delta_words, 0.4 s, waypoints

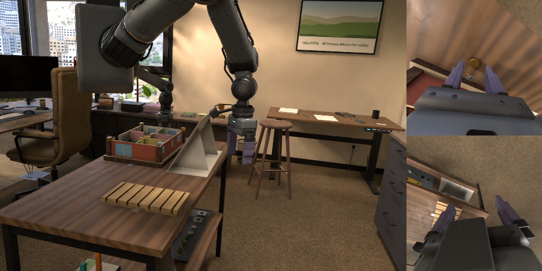R 127 300 935, 0 100 0, 36 0 -93, 94. L -215 492 1924, 0 100 0, 100 0 7, 49. Base. Camera 544, 1 25 97, 100 -5 0

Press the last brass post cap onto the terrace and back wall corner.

R right 0 L down 37 near 1 B500500500
